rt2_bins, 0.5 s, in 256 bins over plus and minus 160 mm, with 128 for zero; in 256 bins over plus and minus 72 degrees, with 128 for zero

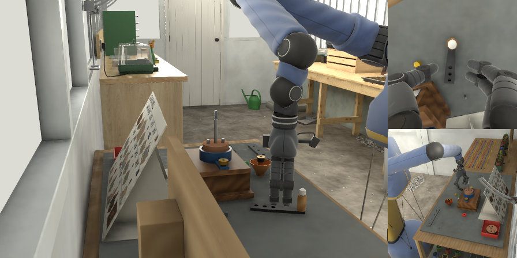R 688 108 64, 0 0 -100, 53 85 0, 61, tips 0 -43 170, 15 41 171, -15 41 172. Base. Camera 1203 888 487, -33 -91 -27, -94 34 -1

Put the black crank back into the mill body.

0 128 128 111 128 128 127 173 128 131 123 128 122 121 128 122 120 128 128 128
